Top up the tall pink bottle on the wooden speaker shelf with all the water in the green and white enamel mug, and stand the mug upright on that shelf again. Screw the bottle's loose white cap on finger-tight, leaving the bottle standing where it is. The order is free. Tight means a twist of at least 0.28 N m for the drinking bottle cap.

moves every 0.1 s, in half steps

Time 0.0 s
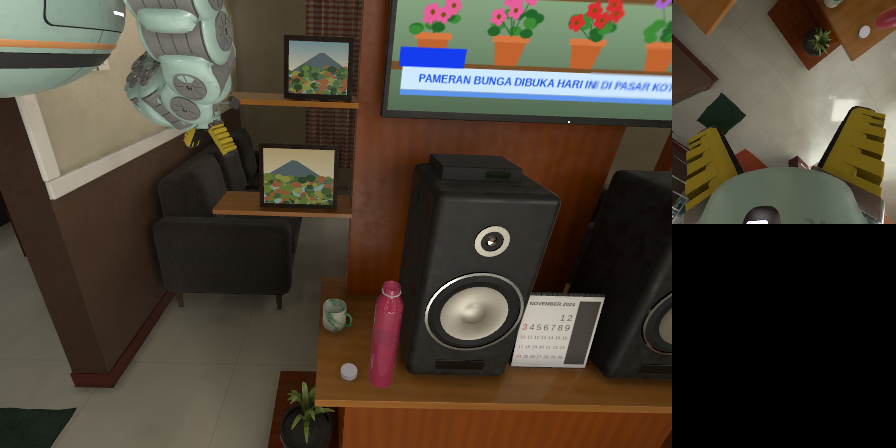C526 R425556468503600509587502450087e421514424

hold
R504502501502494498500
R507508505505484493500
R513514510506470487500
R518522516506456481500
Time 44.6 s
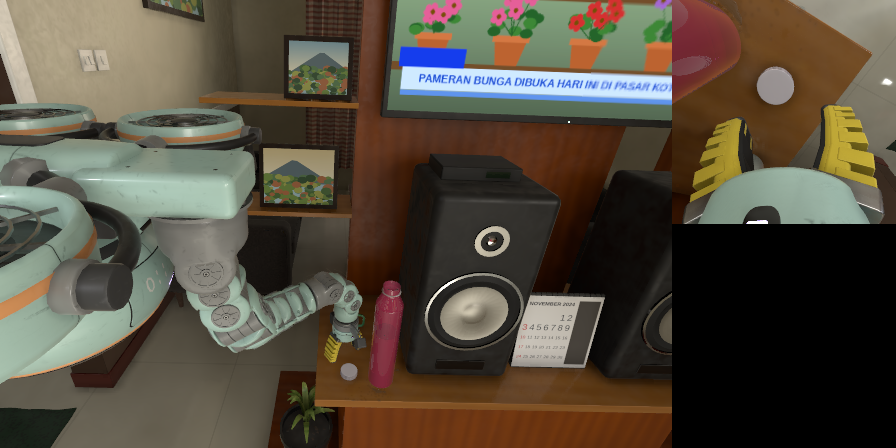C526 R513691442500600500418500443063e480632418

hold
hold
R506514497
R512530496
R518542496
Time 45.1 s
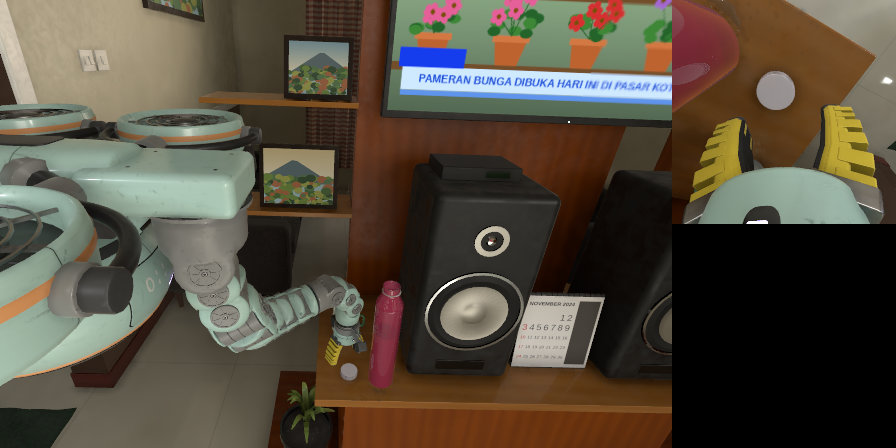C526 R514694442500600500418500443063e482634417

R518542498
R514536498
R510530497
R504524499
R502522502
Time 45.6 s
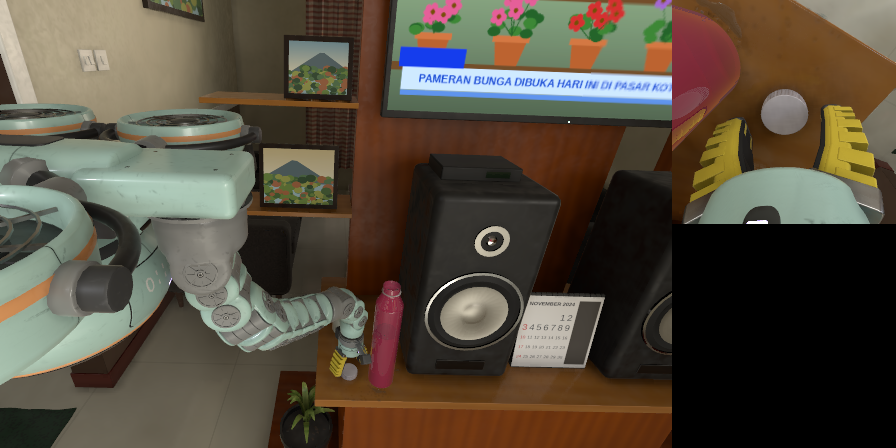C526 R517704441500600500418500443063e490636414

R500520502
R500520500
hold
R500502500
hold
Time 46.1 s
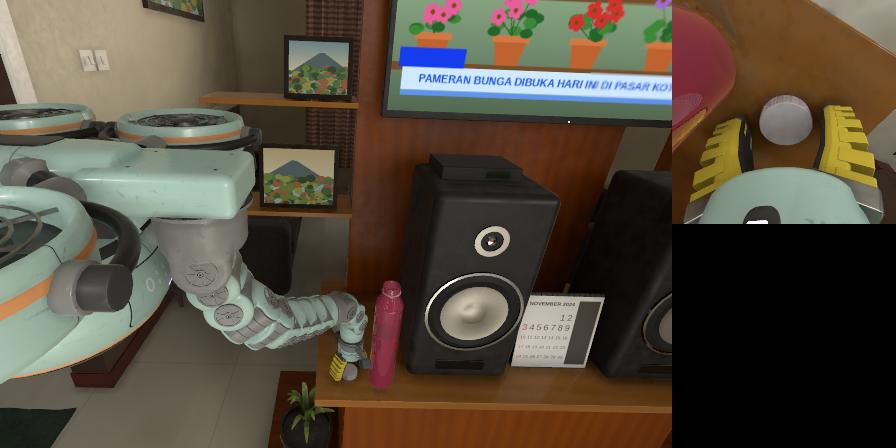C526 R517708441500600500418500443063e493636414

R500502500500500500460
R500500500500500500460
R500500500500500500460
hold
R500500500
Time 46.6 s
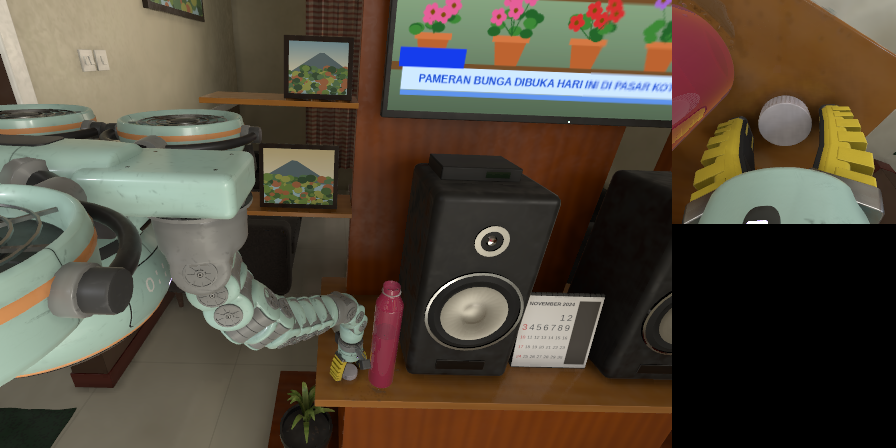C526 R517708441500600500418500443058e493636413

R500498500500500500460
R500500500500500500460
R500500500500500500490
R500500500500500500490
R500502500500500500490
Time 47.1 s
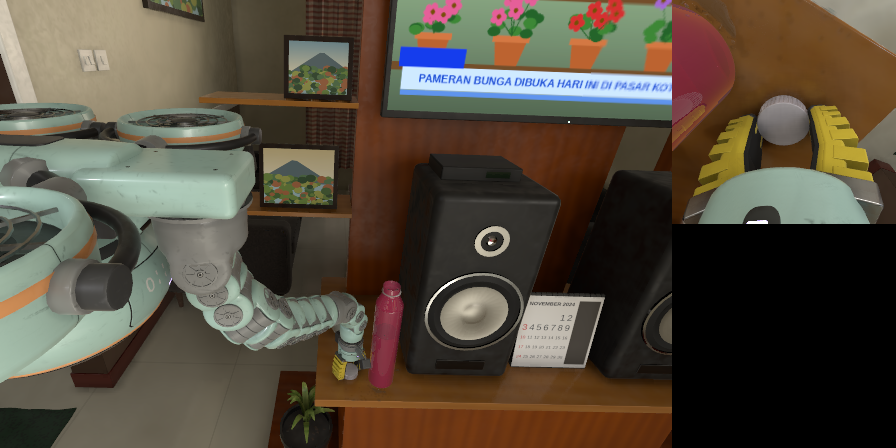C526 R517708441500600500418500443045e492636414

R500502500500500500490
R500502500500500500490
R500502500500500500490
hold
hold
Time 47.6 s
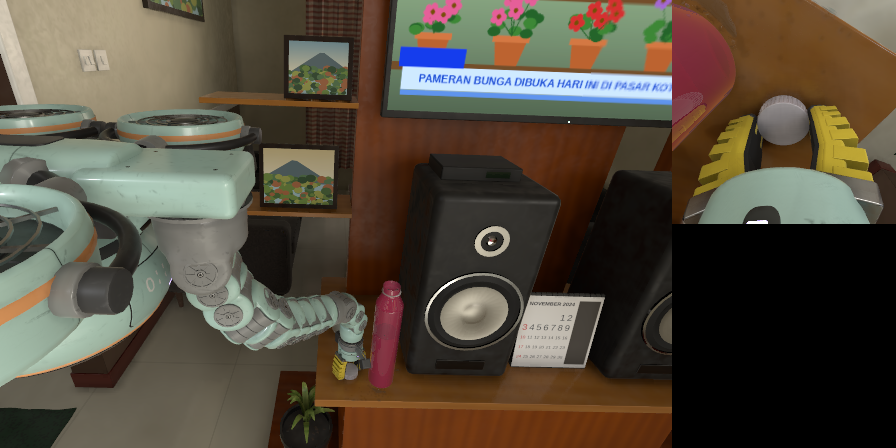C526 R517708441501600500418500443045e492636414

hold
R495488507500498500500
R489474511500496498500
R482458515498498498500
R475450507496502501500
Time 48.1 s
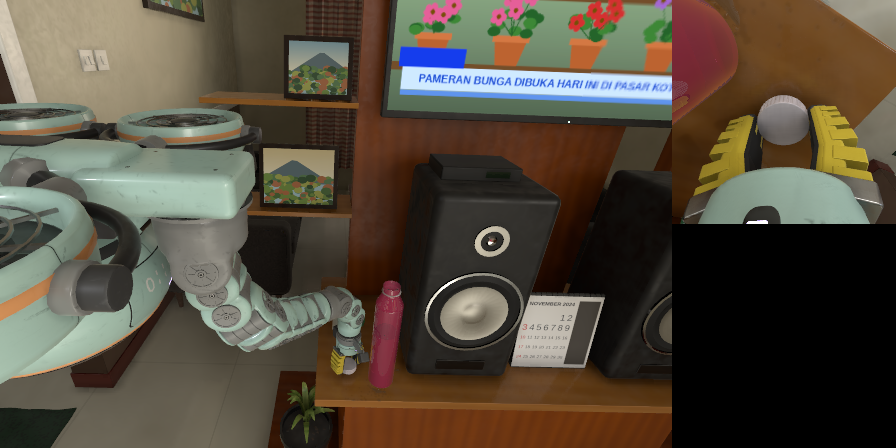C526 R515703443501600500419501442044e487635416

R476454501496504503500
R477468493497504504500
R489484493496504503500
R496496497
hold
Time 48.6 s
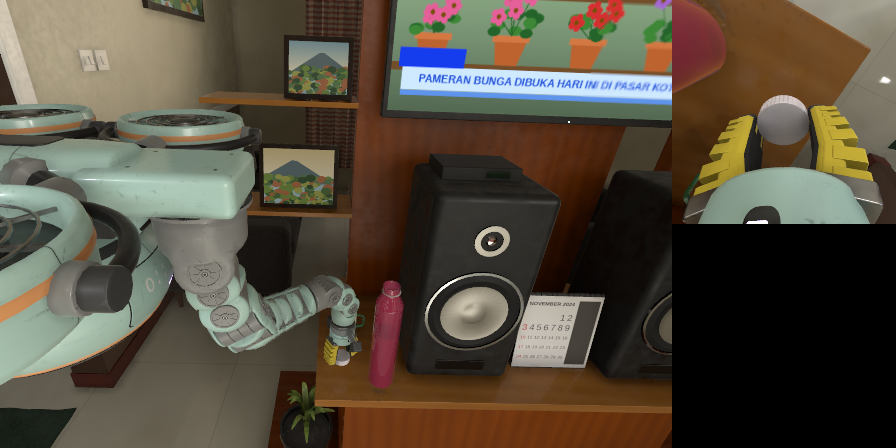C526 R511695442499600498417498445044e480633418

hold
R502496500
R502488500e502486500
R500478500e500476500
R500466500e500464498
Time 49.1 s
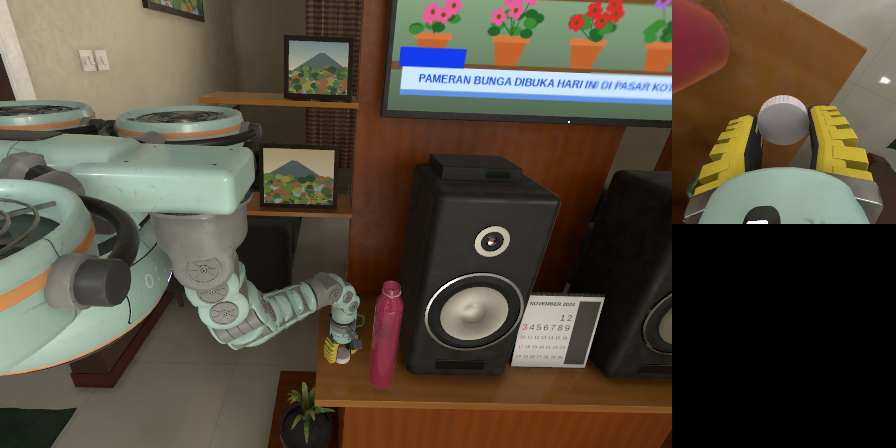C526 R511693442500600498417498445044e480631418

R500456500e500456500
R500448500e498450500
R500444500e498450500
R500450500e498452502
R500452500e500454500
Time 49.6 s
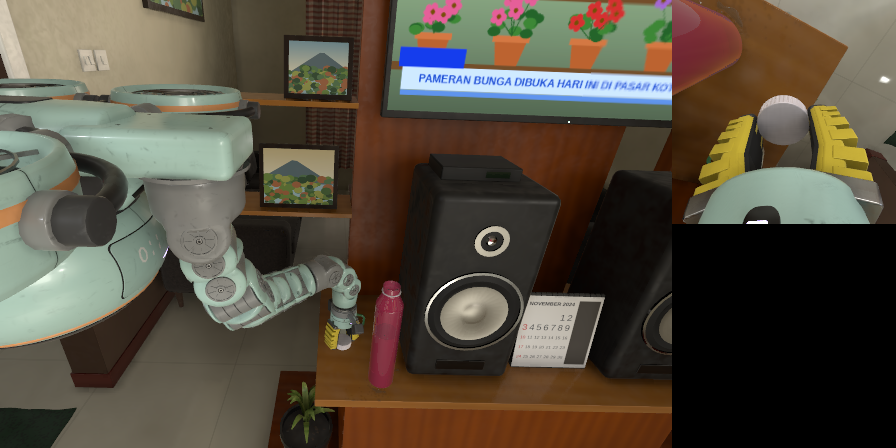C526 R511679442500600498417498445044e480618418

R500454500e500454498
R498454500e500452500
R498462500e500458500
R500468500e500468498
R502464500e504466497
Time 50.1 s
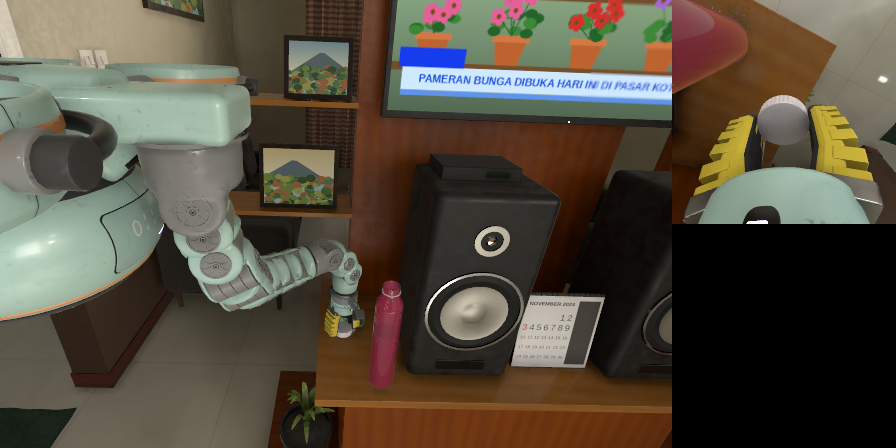C526 R511669442499600498417498445044e479607418

R502458500500500500500e502460498
R500456500e500456500
R498454500e498452502
R498458500e498456500
R500456500e500458500
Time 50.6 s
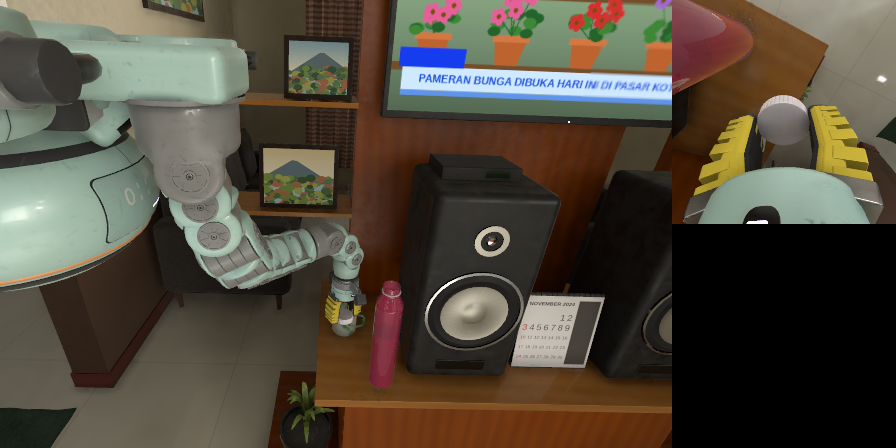C526 R511658442499600498417498444044e479596418

R502456500e502456500
R500464500e504456497
R498476500e504466497
R500486500e502484498
hold
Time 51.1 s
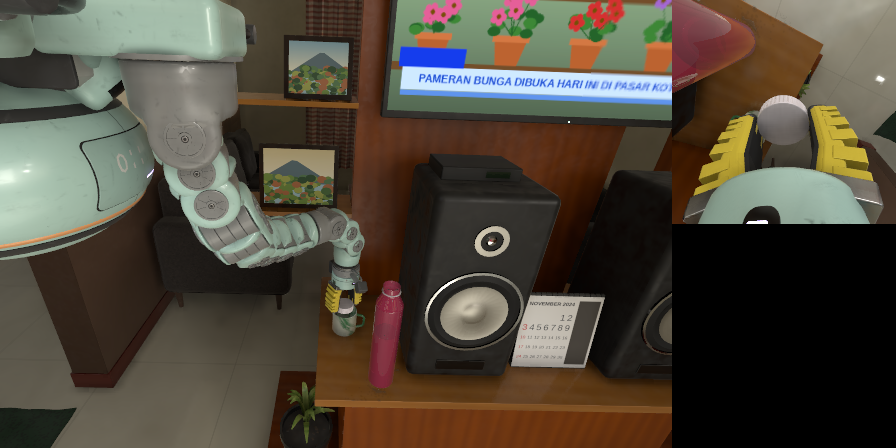C526 R511649442499600498417498444044e480587418

hold
hold
hold
R502496502
R509486509500494502500
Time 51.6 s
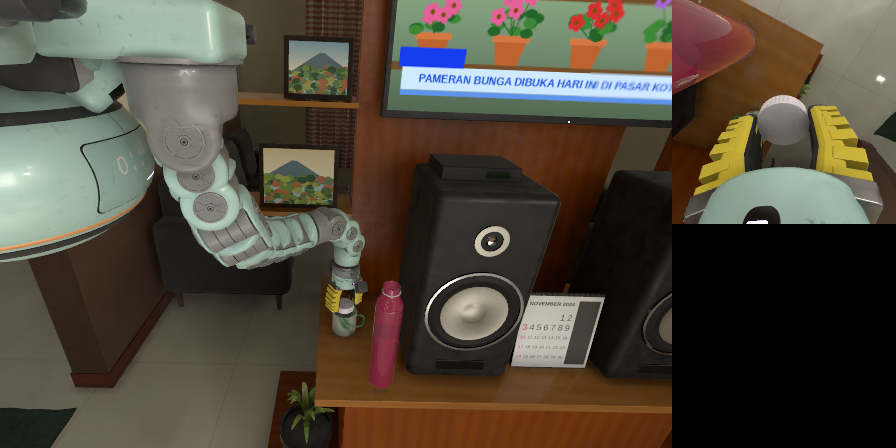C526 R511649442499600498417498444044e480587418

R518472518500486502500
R530450526500474502500
R534434530500460502500
R540424527500450500500
R543422521501444496500
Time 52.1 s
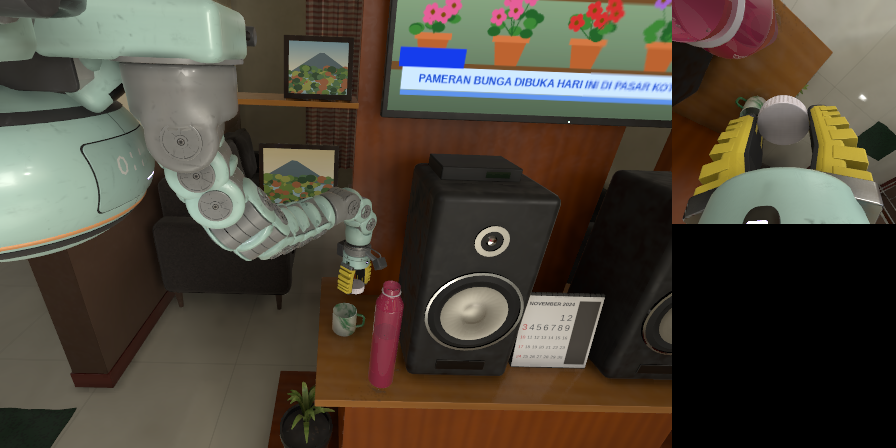C526 R518635448499600497436497423044e490577421

R547422508505446493500
R549426489505452495500
R552438467504464497500
R548456451500474502500
R536476449499484506500
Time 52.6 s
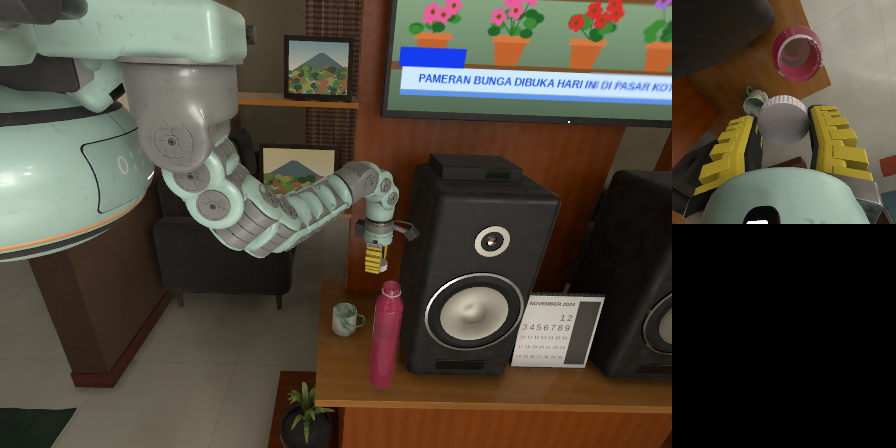C526 R531617444502600501470502405044e498566418

R525488460499492506500
R511496478499496504500
R503498492
hold
R500500500
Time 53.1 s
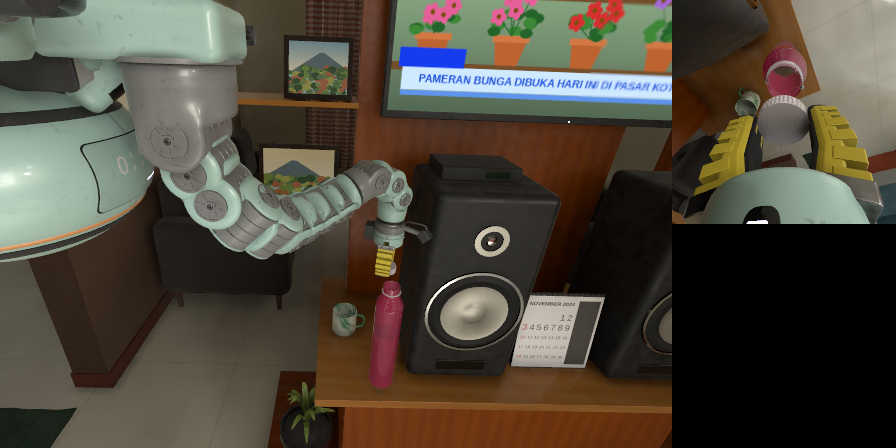C526 R535616438499600500474500403044e501565415

R500502500
R504508497
R509516495
R515520492500500498500
R517520494
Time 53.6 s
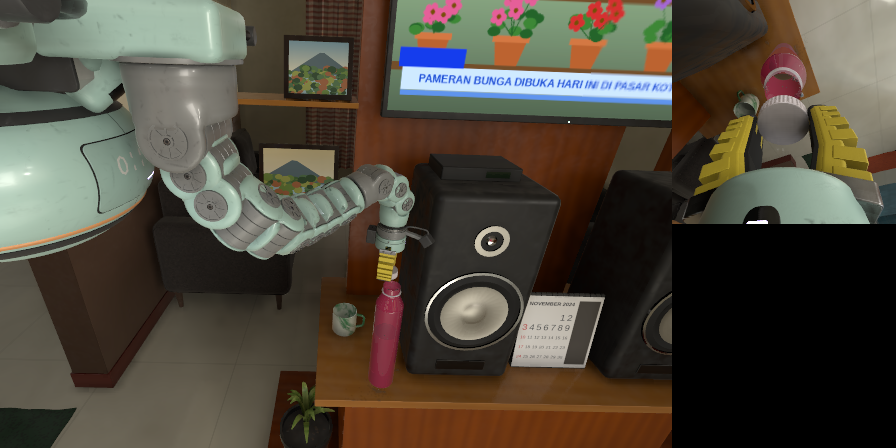C526 R536619437499600500474500404044e503567414

R515522494
R513522492
R507518495
R506512497
R502508500
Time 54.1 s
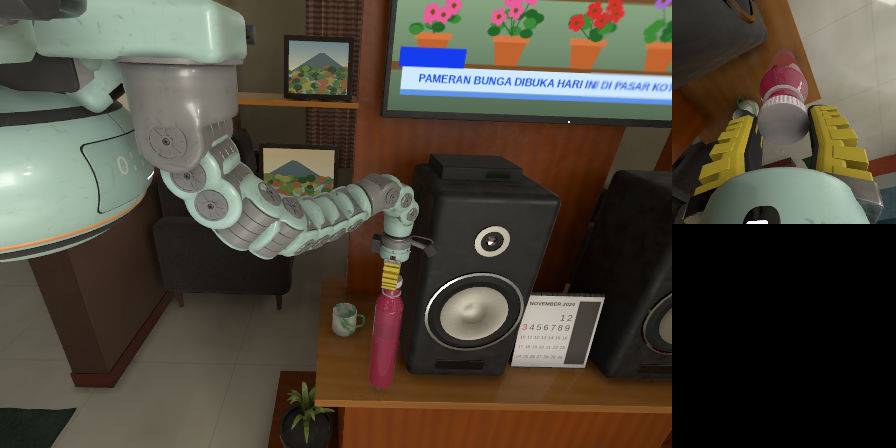C526 R539624436500600500474500404044e506569412

hold
hold
hold
hold
R502500500
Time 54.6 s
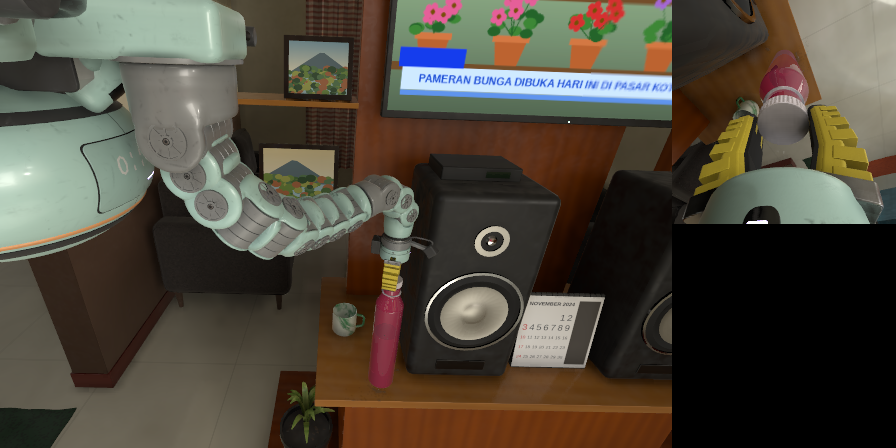C526 R539624436500600500474500404044e506569412

hold
R502504498
R500508500
R500510500
R498508500
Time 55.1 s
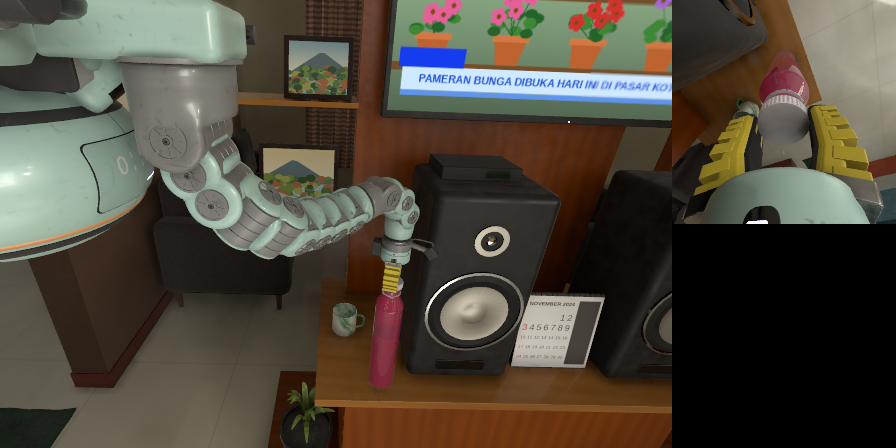C526 R540625436500600500474500404044e507569411

R498508500
R498510500
R498512500
R498500500
hold
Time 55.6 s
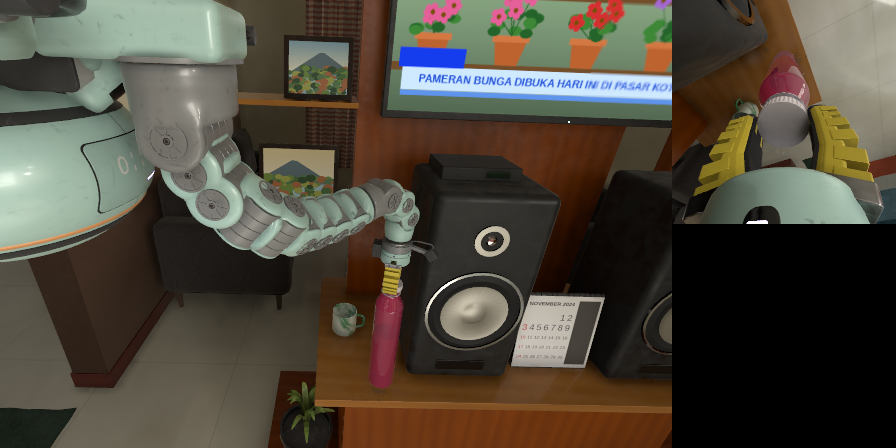C526 R540626436500600500474500404045e507570411

hold
hold
hold
hold
hold
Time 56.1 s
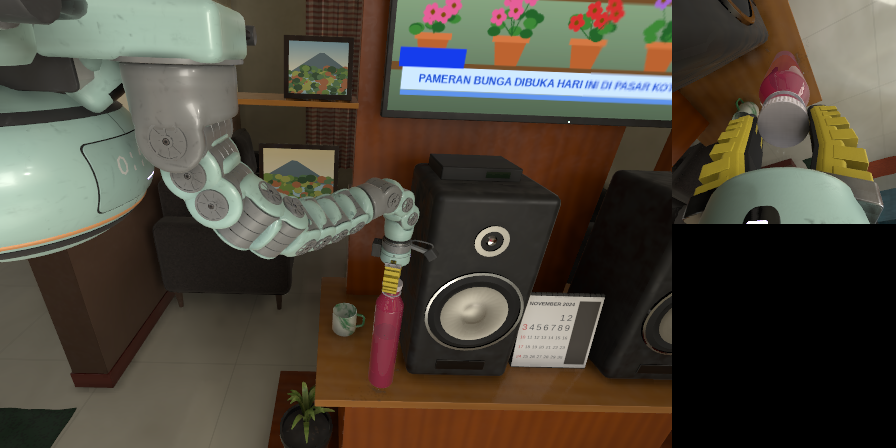C526 R540626436500600500474500404044e507570411

R498500500500500498500
R498500498499500494500
R496502501499500492500
R498504500496500488500
R498504500496500486500
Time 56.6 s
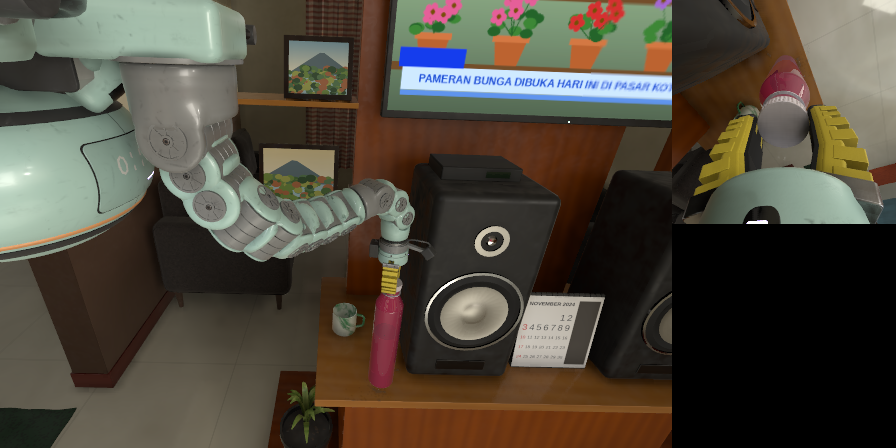C526 R539626436506600499474501403044e503571413

R496504501496500488500
R498504500497500490500
R500504498497500494500
R498506498
R500504500500500498500
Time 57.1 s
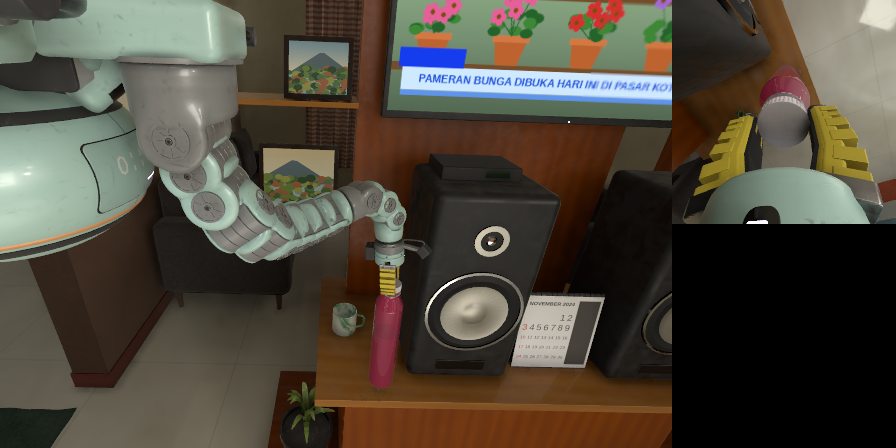C526 R539627436513599497474500403044e498573415

R500504500
R500504500
hold
hold
hold
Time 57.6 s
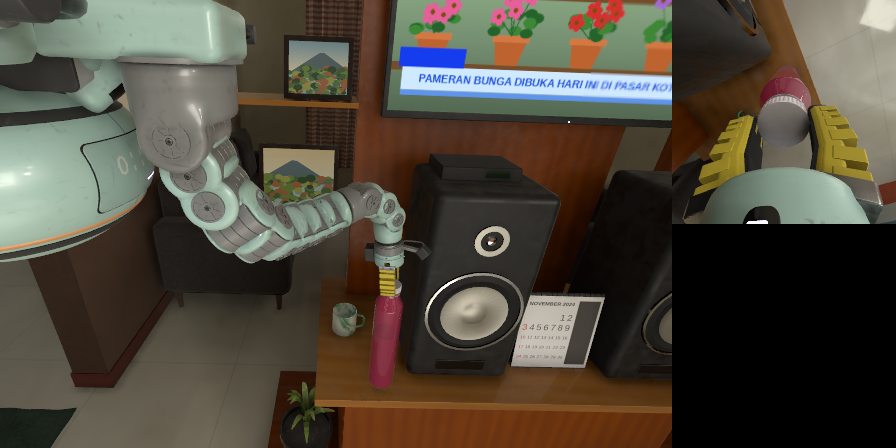C526 R539628436514599497474501403044e497574415

R500504500
R500506498
R498508498
hold
R496508499498502502500
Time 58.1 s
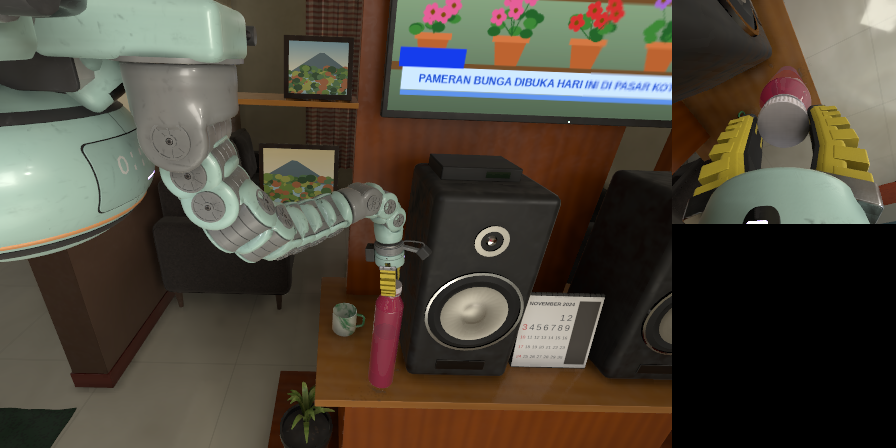C526 R539628436514599497474501403045e497574415

R496506499501500506500
R496506499502500512500
R496508499504500514500
R496508499504500516500
R496508499504500516500
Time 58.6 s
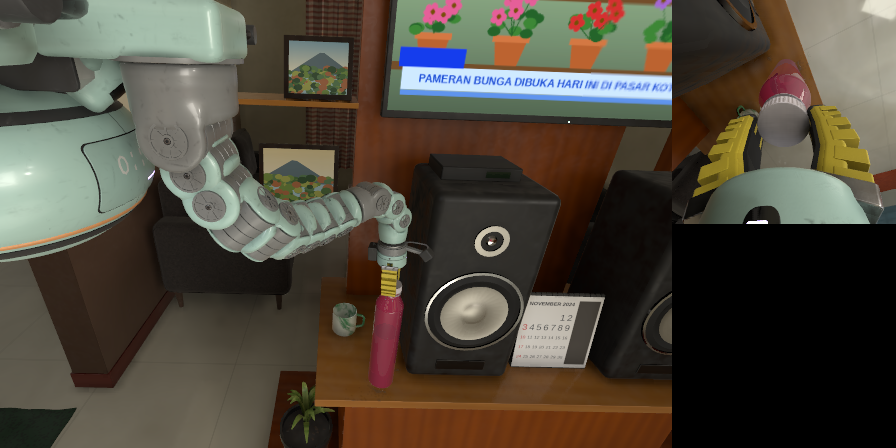C526 R539628436506600499474500404045e503572413

R496508499504500514500
hold
hold
hold
R496508499500506502500
